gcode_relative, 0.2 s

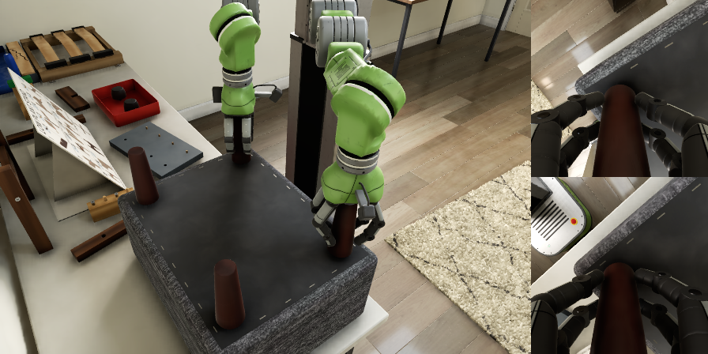R 412 298 240, 0 0 -100, 61 79 0, 31, tips 18 -23 147, 18 24 147, -18 24 146, -18 -24 146. L 409 627 239, 0 -1 -100, 84 -54 0, 31, tips 19 23 146, 18 -24 146, -18 -23 146, -18 23 147. Base. Camera 785 931 744, -44 -63 -64, -82 57 0

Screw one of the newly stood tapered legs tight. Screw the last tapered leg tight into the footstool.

T1 G91 G1 X0.0 Y0.0 Z0.0 A-0.1 B0.1 C25.9 S32.0
T1 M100 (thumb) -0.1 -1.0 0.2
T2 G91 G1 X0.1 Y0.3 Z0.3 A0.0 B0.1 C26.0 S31.8
T2 M100 (thumb) -0.7 1.0 0.0
